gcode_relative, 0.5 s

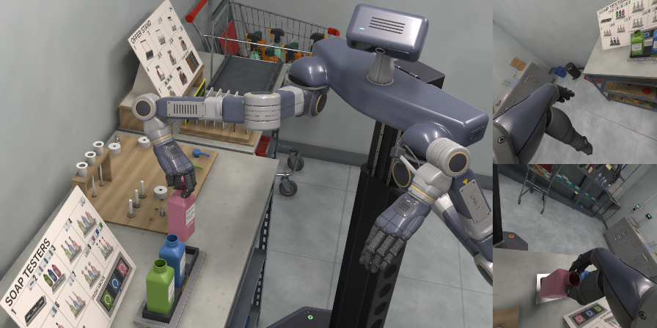R 502 -208 245, -1 0 -100, -12 99 1, 24, tips 15 26 124, 24 66 125, 6 65 125, -10 42 56, -22 42 51. L 349 351 380, 0 0 -100, -100 0 0, 96, tips 15 12 123, 21 -106 124, 4 -106 125, -13 -107 122, -28 -104 102. Base. Camera 1238 943 1286, -52 -63 -57, -80 60 6

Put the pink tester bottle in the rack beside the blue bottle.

T1 G91 G1 X11.5 Y28.6 Z-36.0 A0.0 B-0.1 C11.8 S9.5
